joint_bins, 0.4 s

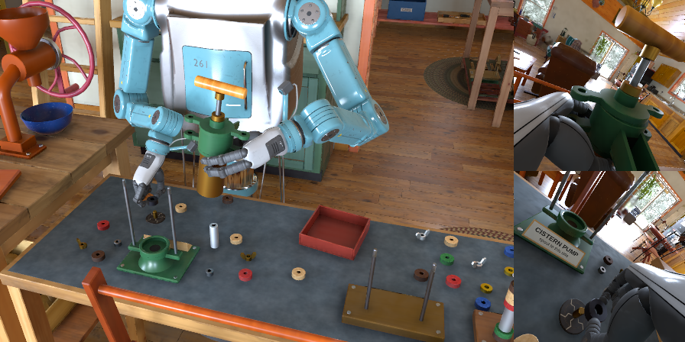R joints 8 17 -48 117 -20 -90 64, 367 -108 45, 0 0 -100, 96 -27 0, 13, tips 18 27 107, 17 65 108, 7 44 63. L joints 32 36 -13 101 81 -50 46, 554 163 332, 5 -95 -30, -100 -6 4, 46, tips 15 -17 124, 23 -77 125, 5 -79 125. Torso joints 347. Base. Camera 1319 493 788, -82 -26 -51, -30 95 0

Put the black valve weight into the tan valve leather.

99 139 137 157 107 104 157 0 128 128 128 128 128 128 128 128 128 128 128 128 128 128 128 128 83 128 128 128 128 128 128 128 128 128 128 128 128 128
